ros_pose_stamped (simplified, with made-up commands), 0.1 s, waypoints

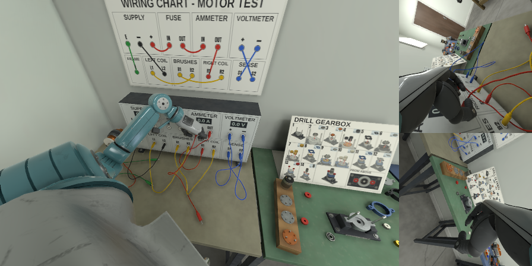R 376 -371 162, 30 -26 -92, 66 75 0, 11, tips 18 28 106, 17 66 108, 6 43 74. L 431 427 190, 36 18 -91, -46 89 0, 12, tips 18 -28 106, 17 -66 108, 7 -44 75. Base. Head 46 40. Camera 98 61 632, 53 55 -65, 72 -70 0
right_pose: {position: {x: 0.3762, y: -0.3710, z: 0.1625}, orientation: {x: 0.343, y: 0.918, z: -0.069, w: 0.188}}
right_gripper: {position: 0.0111}
right_thumb: {thumb_x: 0.0179, thumb_y: 0.0282, thumb_z: 0.1064}
right_index: {index_x: 0.0174, index_y: 0.0657, index_z: 0.1078}
right_middle: {middle_x: 0.0064, middle_y: 0.0430, middle_z: 0.0736}
left_pose: {position: {x: 0.4305, y: 0.4266, z: 0.1901}, orientation: {x: -0.229, y: 0.951, z: 0.048, w: 0.202}}
left_gripper: {position: 0.0122}
left_thumb: {thumb_x: 0.0175, thumb_y: -0.0278, thumb_z: 0.1061}
left_index: {index_x: 0.0174, index_y: -0.0659, index_z: 0.1076}
left_middle: {middle_x: 0.0066, middle_y: -0.0439, middle_z: 0.0746}
base: {forward: 0.0000, left: 0.0000, turn_left: 0.000}
head: {pan: 0.798, tilt: 0.701}

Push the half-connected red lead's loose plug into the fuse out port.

right_pose: {position: {x: 0.3757, y: -0.3711, z: 0.1625}, orientation: {x: 0.337, y: 0.920, z: -0.067, w: 0.189}}
right_gripper: {position: 0.0105}
right_thumb: {thumb_x: 0.0184, thumb_y: 0.0283, thumb_z: 0.1067}
right_index: {index_x: 0.0174, index_y: 0.0657, index_z: 0.1071}
right_middle: {middle_x: 0.0063, middle_y: 0.0433, middle_z: 0.0735}
left_pose: {position: {x: 0.3883, y: 0.3947, z: 0.2148}, orientation: {x: -0.177, y: 0.949, z: 0.047, w: 0.256}}
left_gripper: {position: 0.0120}
left_thumb: {thumb_x: 0.0175, thumb_y: -0.0279, thumb_z: 0.1061}
left_index: {index_x: 0.0177, index_y: -0.0656, index_z: 0.1073}
left_middle: {middle_x: 0.0066, middle_y: -0.0440, middle_z: 0.0747}
base: {forward: 0.0004, left: 0.0002, turn_left: 0.000}
head: {pan: 0.788, tilt: 0.711}
